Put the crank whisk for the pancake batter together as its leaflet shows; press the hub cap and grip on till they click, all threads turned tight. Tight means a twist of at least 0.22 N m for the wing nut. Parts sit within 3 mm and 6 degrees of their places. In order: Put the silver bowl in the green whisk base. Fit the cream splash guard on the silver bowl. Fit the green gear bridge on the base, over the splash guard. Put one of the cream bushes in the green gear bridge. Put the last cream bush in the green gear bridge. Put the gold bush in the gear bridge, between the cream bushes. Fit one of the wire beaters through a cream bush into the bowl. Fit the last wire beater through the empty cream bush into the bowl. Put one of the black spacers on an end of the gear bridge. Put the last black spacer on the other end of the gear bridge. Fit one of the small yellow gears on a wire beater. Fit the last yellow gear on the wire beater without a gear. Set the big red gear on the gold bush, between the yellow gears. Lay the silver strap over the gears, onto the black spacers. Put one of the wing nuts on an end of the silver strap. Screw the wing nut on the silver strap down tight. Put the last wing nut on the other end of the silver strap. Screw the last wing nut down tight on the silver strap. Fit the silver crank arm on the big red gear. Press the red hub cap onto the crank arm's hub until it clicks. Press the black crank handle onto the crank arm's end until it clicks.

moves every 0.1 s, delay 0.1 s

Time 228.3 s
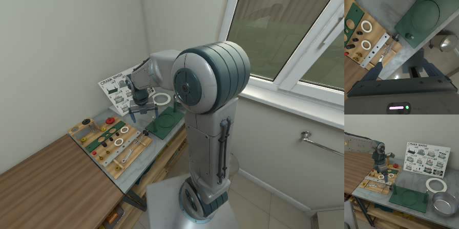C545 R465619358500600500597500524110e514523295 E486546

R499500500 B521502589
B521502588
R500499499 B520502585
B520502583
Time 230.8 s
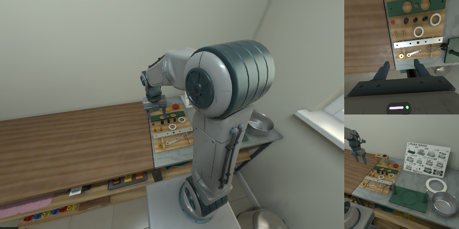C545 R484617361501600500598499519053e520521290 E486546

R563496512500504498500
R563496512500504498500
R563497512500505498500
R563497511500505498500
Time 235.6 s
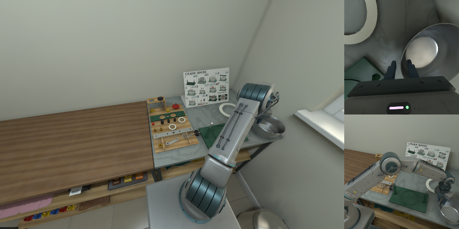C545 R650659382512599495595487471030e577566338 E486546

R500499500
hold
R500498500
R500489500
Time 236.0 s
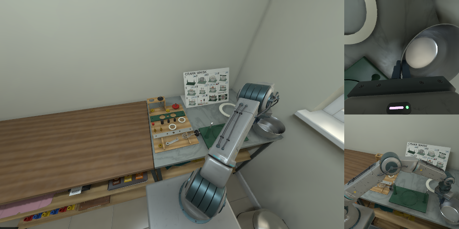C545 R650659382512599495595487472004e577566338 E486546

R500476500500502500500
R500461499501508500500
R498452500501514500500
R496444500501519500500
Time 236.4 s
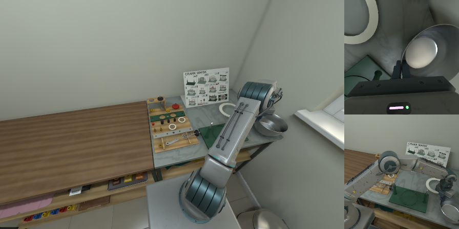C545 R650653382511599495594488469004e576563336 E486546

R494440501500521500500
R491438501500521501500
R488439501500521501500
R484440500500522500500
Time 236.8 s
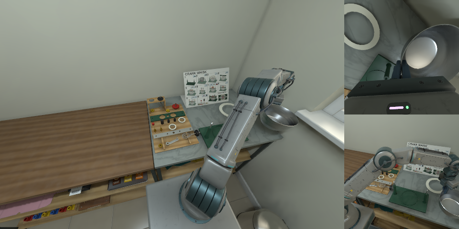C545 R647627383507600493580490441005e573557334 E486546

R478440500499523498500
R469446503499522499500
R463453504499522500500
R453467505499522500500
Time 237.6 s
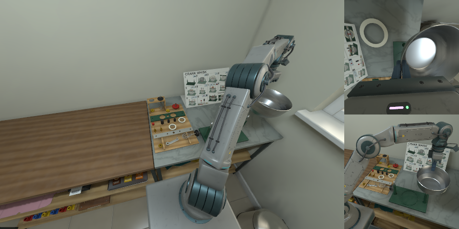C545 R618595386502600490529490405004e554543330 E486546

R461546503498522500500
R469551502498521499500e478503510
R476555502498519499500
R482557502498512500500
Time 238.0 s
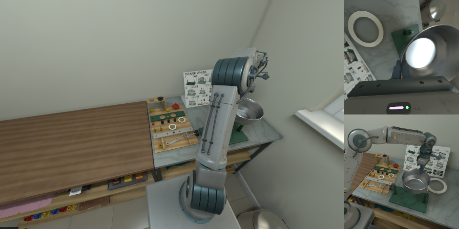C545 R601614388499599489497489401004e542541331 E486546

R486558501
R491557500
R494552500
R497540499
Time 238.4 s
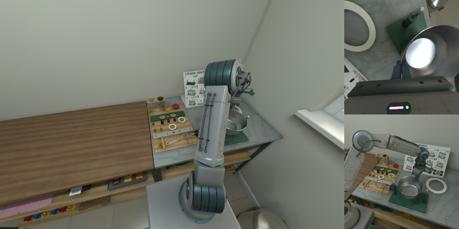C545 R595638389498599488487488402004e540545337 E486546

R499527499
R499513499
hold
hold
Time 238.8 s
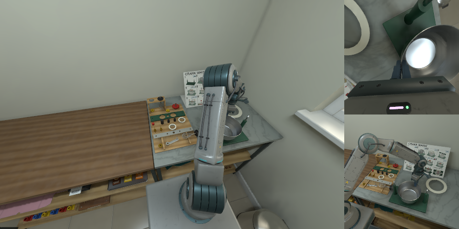C545 R594651389498599488487488402004e541550341 E486546

R500498500499500500500
R501499500
R502500499497500499500
R502502497496500498500
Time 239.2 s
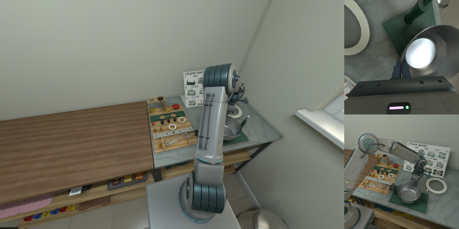C545 R594651389498599488487488402004e541550342 E486546

R501504498
R501504499
R500504499499500500500
R500504499
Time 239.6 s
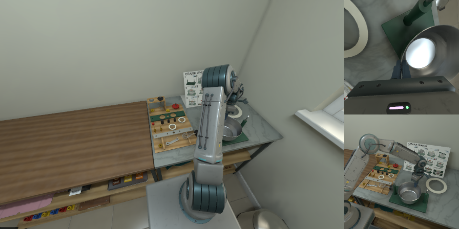C545 R595653388500599485487485402004e540551343 E486546

R499503500
hold
hold
hold
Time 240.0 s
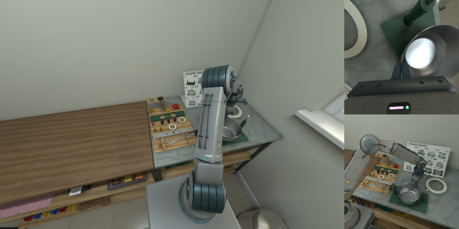C545 R595654388500599485487485402004e540552344 E486546

R500500500500500500511
hold
hold
hold
R500494501
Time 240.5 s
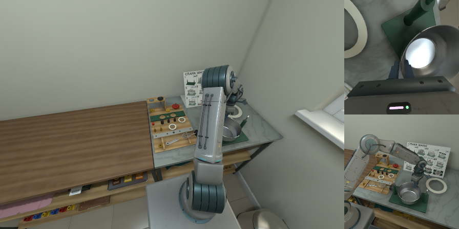C545 R595654388500599485487485402015e540552344 E486546

R500483502
R503473506
R508468511502500500500
R521478518503500500500
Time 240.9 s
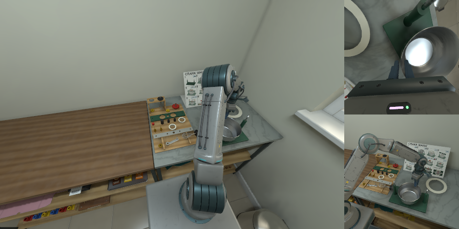C545 R595650389500599485487485402015e540550342 E486546

R537497526505500500500
R547517532505500500527
R548529532505499500500
R543537528506499500500
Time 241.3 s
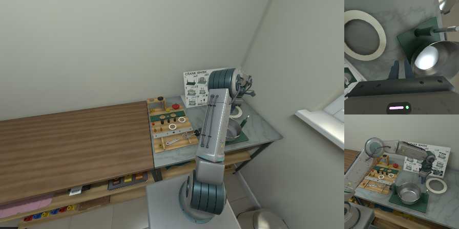C545 R609645399500600490487491401022e549557346 E486546

R538542524506500499500
R529540517505500499500
R516532510504500500500
R506520504
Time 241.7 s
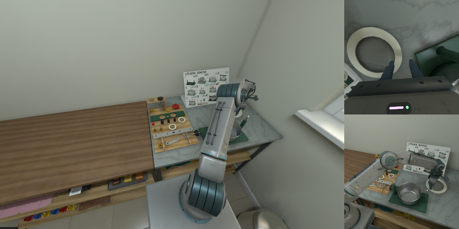C545 R623659408500600496488496401042e563575352 E486546

R501509501
hold
R500500500
hold
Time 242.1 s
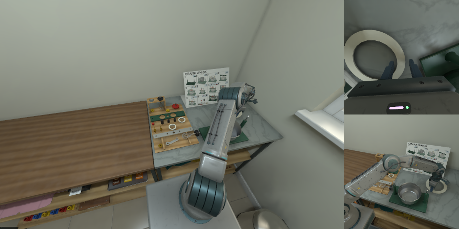C545 R626666409500600499488499401042e565578353 E486546

R500505500
R500512500
R500516500501500499500
R500514500
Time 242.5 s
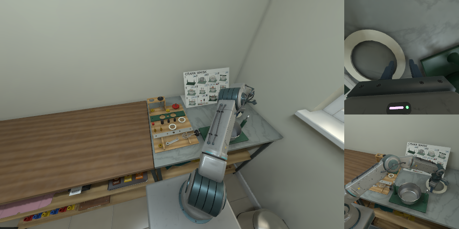C545 R626669410500600499488499401042e566579353 E486546

R500509500
R500505500
R500502500500500500473
R500500500
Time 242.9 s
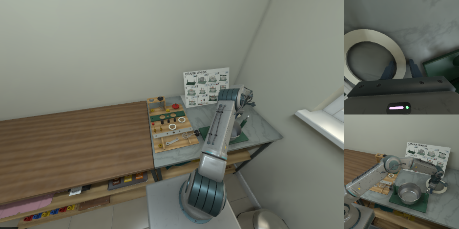C545 R626673410501600500488500401042e566581354 E486546

hold
hold
R500494500
R500483500500499500493
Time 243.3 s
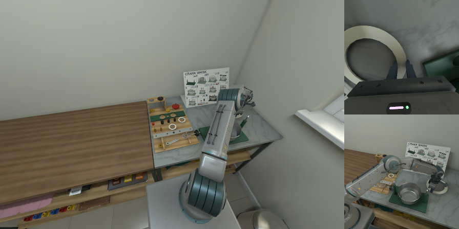C545 R626673410501600500488500401021e566581354 E486546

R499470497500494500504
R498459492500485500500
R496451485500477500500
R494447478500472500500
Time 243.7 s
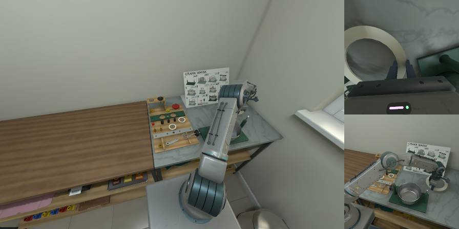C545 R625660407501600500502500400021e564574351 E486546

R492447473500470500500
R491448470500470500500
R490449467499470500500
R489451464499470500500
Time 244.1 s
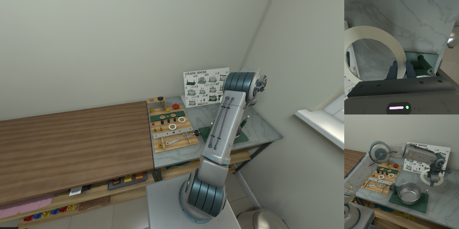C545 R622638396501600501543500410021e560555340 E486546

R489454461500470500500
R488457458500470500500
R487468453499470500500
R485485449499470500500
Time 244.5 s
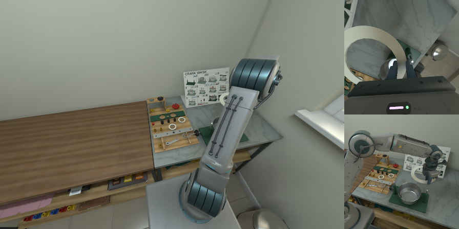C545 R617620380501600501577500437021e555539324 E486546

R486509454500473501500
R489534465500479501500
R494550479499487500500
R497555489499494500500
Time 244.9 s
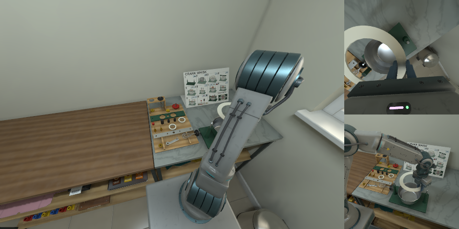C545 R612627363500600501594500467021e551530310 E486546

R498547495
R500534498
R500520500
hold
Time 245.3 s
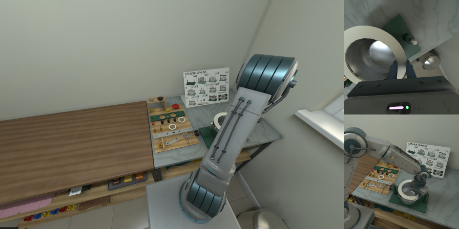C545 R611644361500600500595500470021e555534315 E486546

hold
R500499500
R500500500
R499501499
R498502498
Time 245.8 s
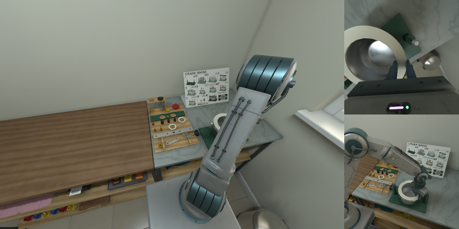C545 R611645361500600501595500470021e556534316 E486546

R497503498
R496503498
R497503498
R498503499
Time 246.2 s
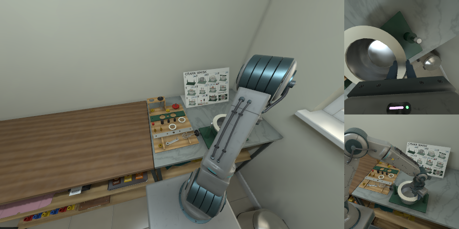C545 R610647360500600501595500470021e555534316 E486546

R500504500
R500504500
R500504500
R499505500
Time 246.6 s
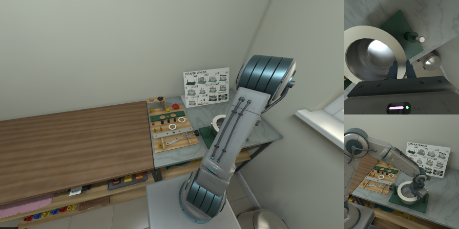C545 R610648360500600501595500470021e556535316 E486546

R499506500
R500500501500500500500
R499500500500500501500
hold
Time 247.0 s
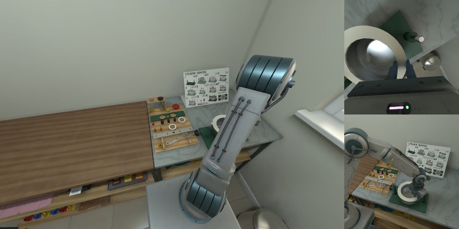C545 R610648360501600501595499470021e555534316 E486546

hold
hold
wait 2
R501500500
R503501500
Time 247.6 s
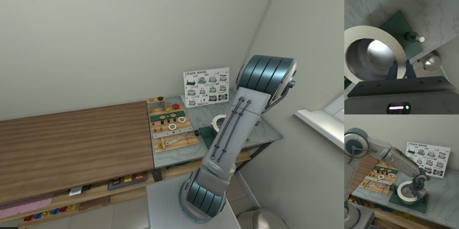C545 R610648360500600501595500470021e556534316 E486546

R502501501
R499502503
R496502503
R495502501
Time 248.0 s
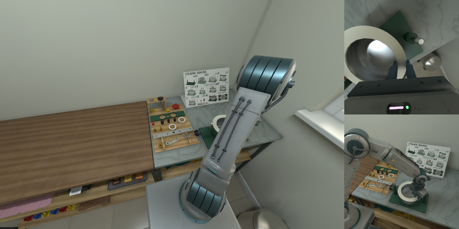C545 R610649361500600501595500470021e556535317 E486546

R496502499
R496501497
R498501497
R500501496500499501500
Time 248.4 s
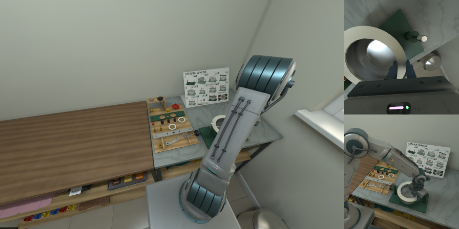C545 R609649360501600501595500469021e555535316 E486546

R501501498
R503501499
R504501501
R503501503
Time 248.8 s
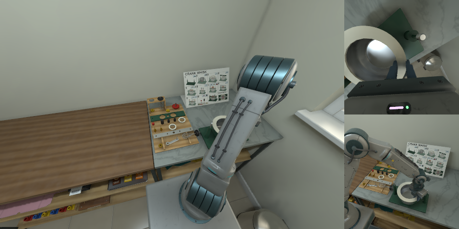C545 R610649359500600501595500470021e556535316 E486546

R500501503
R497502501
hold
hold
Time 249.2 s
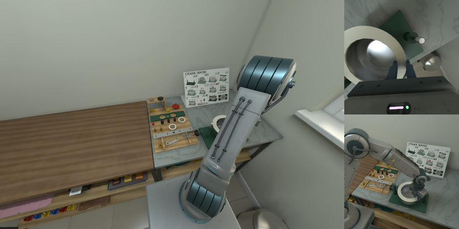C545 R610649360500600501595500470021e556535317 E486546

hold
R499501500500500500512
R499499500
R498488501
R493477503500499500500
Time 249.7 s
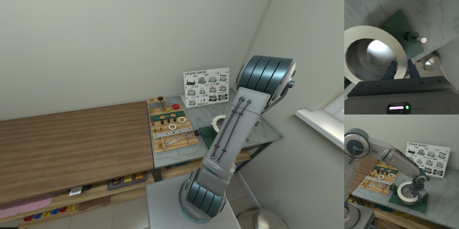C545 R610649360500600501595500470033e556535316 E486546

R475476510500496500500
R457482518499494500529
R446489524499493500500
R443494525500493500500
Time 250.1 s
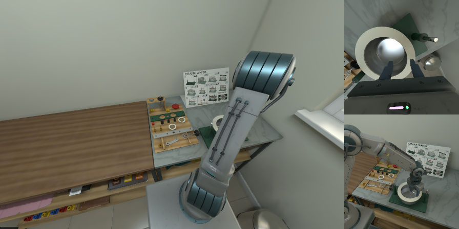C545 R600641364500600501597500475061e549531313 E486546

R442499525500493501500
R442502525500493500500
R442504525499493500500
R441505525500493500500
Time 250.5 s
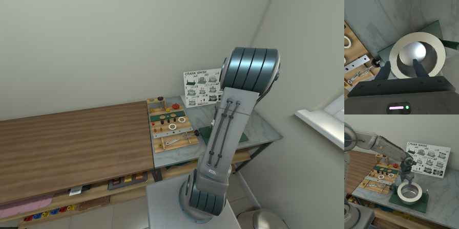C545 R580639374500600500599500483062e540529313 E486546

R442506525500493501500
R443508525500492501500
R443509526500492500500
R442510526500493500500
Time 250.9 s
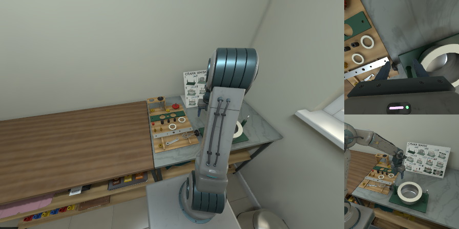C545 R553642386500600500600500495062e533531318 E486546

R443510525500493500500
R443511524500493500500
R444513524500493500500
R443515525500493501500
